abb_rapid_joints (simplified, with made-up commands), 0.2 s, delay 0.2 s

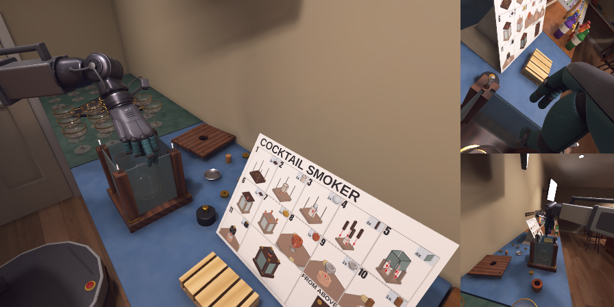R joints 56 96 128 -27 -71 49, 380 -609 1069, 0 2 -100, -20 -98 -2, 37, tips 15 22 122, 24 74 123, 6 74 123, -9 31 79, -18 32 70. Torso joints 706. Base. Camera 71 -1134 1457, 64 52 -56, 61 -79 -2
MoveAbsJ [55.8,96.1,127.5,-26.6,-71.5,48.9], v10, fine, tool0;
g_MoveTo 37.1;
Set_thumb [14.9,21.8,122.3];
Set_index [23.9,73.9,123.0];
Set_middle [6.3,73.9,122.9];
Set_ring [-8.6,31.4,78.8];
Set_little [-17.8,31.9,70.3];
Set_torso [706.1];
Set_base [0.0,0.0,0.0];

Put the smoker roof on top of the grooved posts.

MoveAbsJ [51.5,101.0,152.3,-27.1,-77.2,49.4], v500, fine, tool0;
g_MoveTo 70.4;
Set_thumb [14.9,3.0,122.3];
Set_index [23.9,91.6,122.5];
Set_middle [6.3,92.2,123.0];
Set_ring [-8.6,31.2,78.2];
Set_little [-17.6,32.0,70.7];
Set_base [0.1,0.1,0.0];
